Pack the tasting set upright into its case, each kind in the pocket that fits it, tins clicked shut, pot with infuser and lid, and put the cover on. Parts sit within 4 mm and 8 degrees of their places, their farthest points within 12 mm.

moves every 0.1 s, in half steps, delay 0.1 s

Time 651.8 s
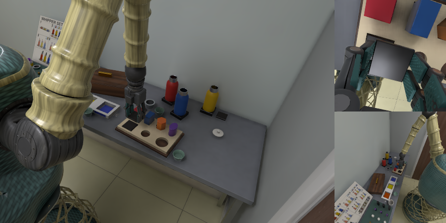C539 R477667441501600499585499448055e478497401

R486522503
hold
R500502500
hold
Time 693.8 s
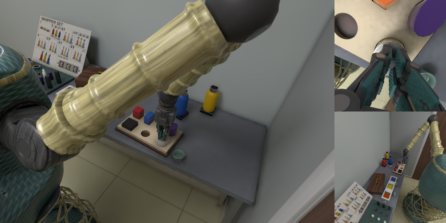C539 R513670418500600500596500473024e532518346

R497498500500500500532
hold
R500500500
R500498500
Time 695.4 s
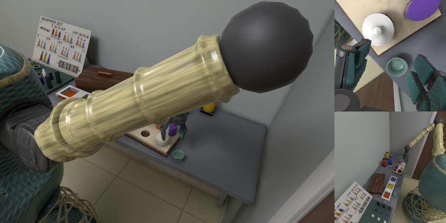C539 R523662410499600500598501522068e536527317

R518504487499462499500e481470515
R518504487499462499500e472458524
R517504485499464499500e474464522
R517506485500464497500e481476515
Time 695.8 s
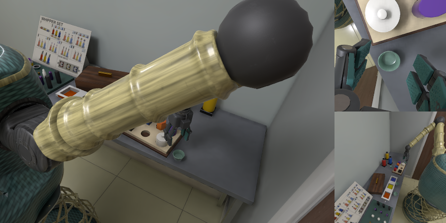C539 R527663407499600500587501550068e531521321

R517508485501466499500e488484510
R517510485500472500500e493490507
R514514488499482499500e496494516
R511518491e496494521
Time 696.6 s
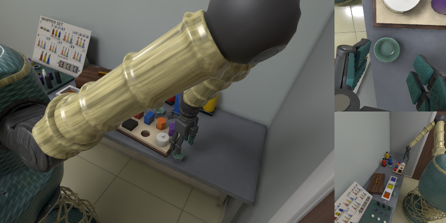C539 R532667403500600500572500570068e529518325

hold
hold
R496508499e498494517
R493520496e496488537
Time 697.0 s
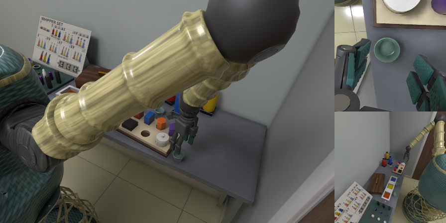C539 R532667403500600500572500570068e529517327

R493534496e496486560
R494542497e503496564
R496540499
R499532499
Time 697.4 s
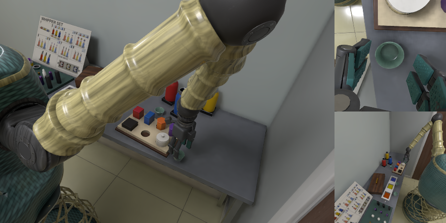C539 R531675402500600500572500570068e530516339

R499524499
R499518499
R499508501
hold
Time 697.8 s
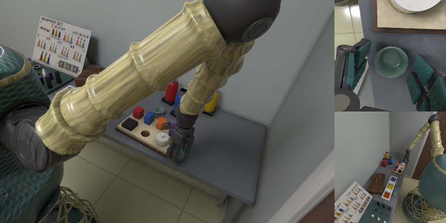C539 R531680402500600500572500570068e531518344

hold
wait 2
R500500500500500500470
hold
hold
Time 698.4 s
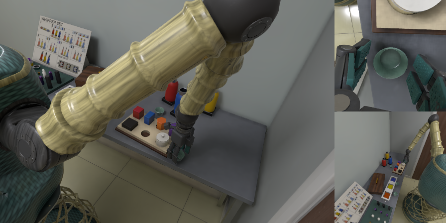C539 R531681402500600500572500570068e531518344

hold
hold
hold
hold
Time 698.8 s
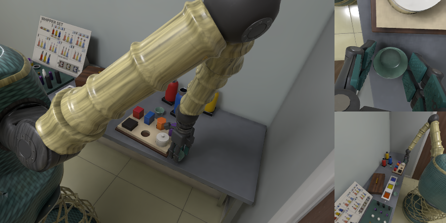C539 R531680402500600500572500570049e531518344

hold
R497492500
R497482500
R497464503e489490465
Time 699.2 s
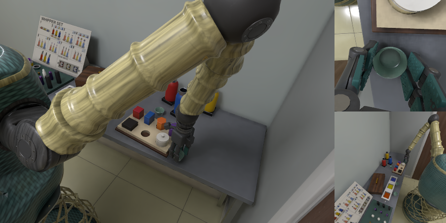C539 R531679402500600500572500570049e530517342

R493444507e480482448
R481432515e469474454
R464424527e462470467
R447428538e463468487
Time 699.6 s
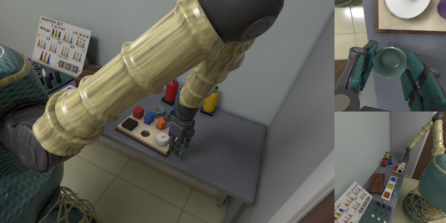C539 R528667404500600500572500570049e524511332

R434442547e469472512
R425462553e476476540
R420484559e479480566
R418506561500500503500
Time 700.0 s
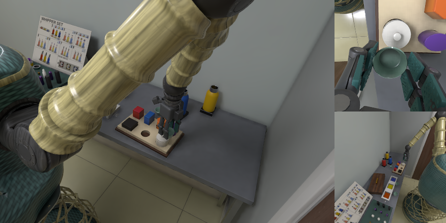C539 R513656415501600499572500570049e516504342

R420526559
R430540552
R441544543
R459540530
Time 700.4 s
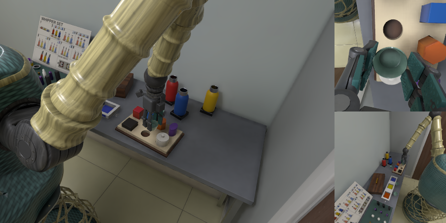C539 R497662426501600499572500570049e510502368

R476532516
R489520506
R496508502501500501500
hold
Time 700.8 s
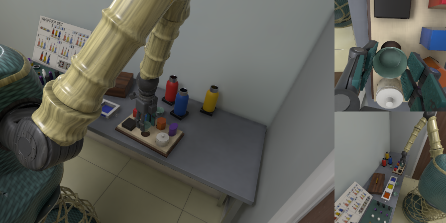C539 R493668430500600499572500569049e508503377

hold
R503510500
R503522500
R501528501e505514532
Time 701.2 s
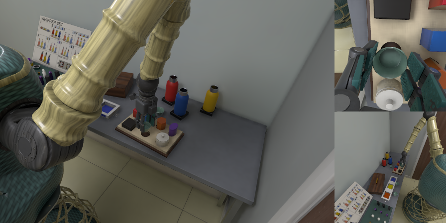C539 R493669430500600500572500570049e508504380

R501530501e503514535
R500526500e496510537
R500520500e493506531
R499516501e491506527
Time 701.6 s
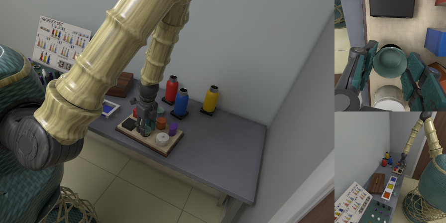C539 R494675430500600500572500570049e508507387

R499514501e491506524
R500508500e495504514
Re499500504
R499502499499500501500e500502503
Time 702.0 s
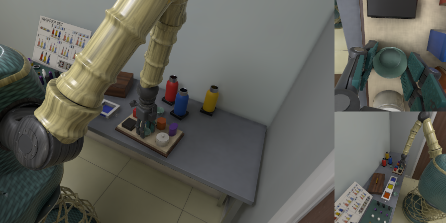C539 R494678430500600500572500570049e507507391

hold
hold
R499502499500500500520
hold
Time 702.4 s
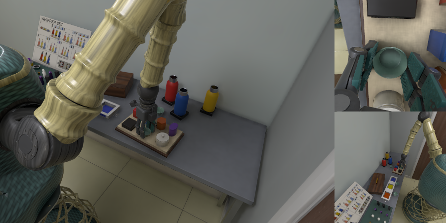C539 R494678430500600500572500570049e506507391

hold
R500500500
R500498500
R500486500
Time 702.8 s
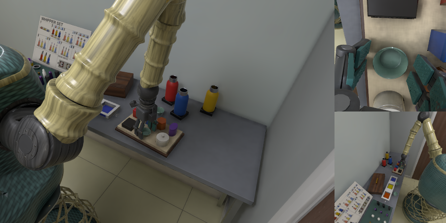C539 R494678430500600500572500570069e506507391

R500472503
R503450508
R506434517500502500500
R512430534500508500500e523492423
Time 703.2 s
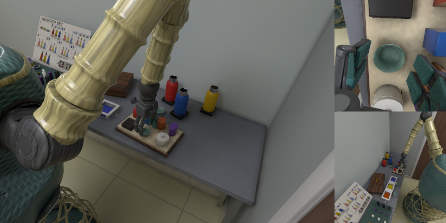C539 R494670431500600500572501569069e510504377

R517440549500516500500e515498451
R517462549500526500500e501498490
R513482542500532500500
R511492535500536500500
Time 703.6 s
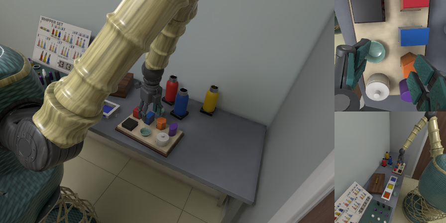C539 R497659440500600500582501558069e511503372

R511496535500536500500
R511500535500536500500
R511502535500536500500
R512504534500536500500
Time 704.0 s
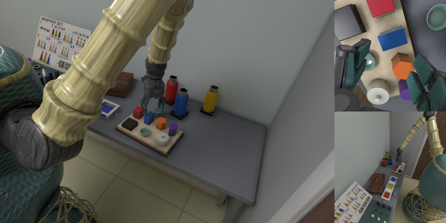C539 R500659448500600499595501533069e506503380

R511506532500536500500
R512506534500536500500
R512508534501536501500
R511508532503536500500
